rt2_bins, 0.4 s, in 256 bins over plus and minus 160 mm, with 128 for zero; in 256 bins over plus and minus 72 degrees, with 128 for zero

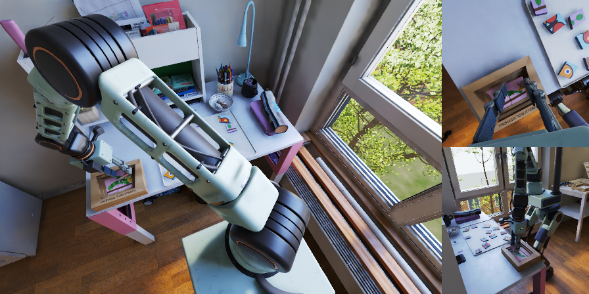R 451 335 72, 9 -15 -98, -19 -97 13, 47. Base. Head -22 55. Camera -13 108 729, 53 -21 -82, -37 -93 0

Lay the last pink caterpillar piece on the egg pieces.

0 128 128 117 128 127 129 173 128 128 128 128 128
